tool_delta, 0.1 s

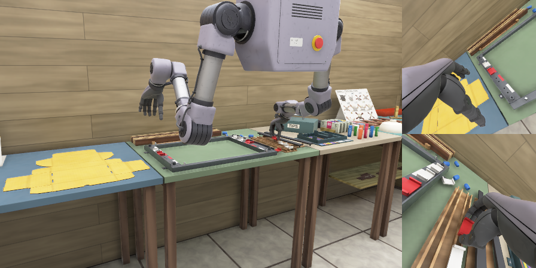R 446 410 1747, -1 100 4, -33 -4 94, 40, tips 14 16 124, 23 71 125, 5 71 125, -11 40 60, -27 37 55. L -190 206 1266, 0 100 0, 46 0 -89, 96, tips 15 12 123, 26 -105 124, 5 -106 125, -16 -106 122, -40 -102 103. Base. Camera 462, 0 22 98, 100 0 0

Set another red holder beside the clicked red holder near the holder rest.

R520495469500500498485t506545483i498478493m500478491r500501498l500500499 L500500500t500500500
